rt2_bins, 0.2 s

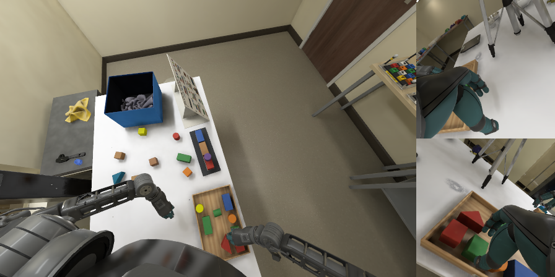R 73 -185 76, 2 -1 -100, -53 85 -2, 52, tips 15 13 124, 23 80 125, 6 81 125, -10 40 66. L 87 201 111, 0 -1 -100, 63 78 -1, 60, tips 15 -9 124, 24 -84 126, 6 -84 125, -10 -40 66. Base. Head 17 69. Camera 214 17 903, 35 11 -93, 30 -95 0

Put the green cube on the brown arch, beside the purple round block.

0 127 129 123 129 130 124 117 128 128 128 128 128 128 128 128 128 128 128 128 128 128 128 128 128 128 94 128 128 128 128 128 128 128 128 128 128 128 128 128 128 128 128 128
